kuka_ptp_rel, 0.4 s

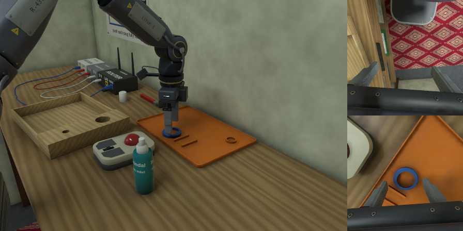R joints 45 35 -34 81 16 50 49, 243 -663 41, 0 0 -100, 78 -62 0, 73. L joints -46 32 2 87 -15 76 53, 372 -64 263, 0 0 -100, 0 100 0, 110. Torso joints 474. Base. Camera -450 -335 419, 82 -39 -42, -44 -90 -1

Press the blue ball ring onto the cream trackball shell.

R: PTP_REL {A1 1.15, A2 2.32, A3 0.90, A4 -0.46, A5 1.10, A6 -1.80, A7 -0.58}
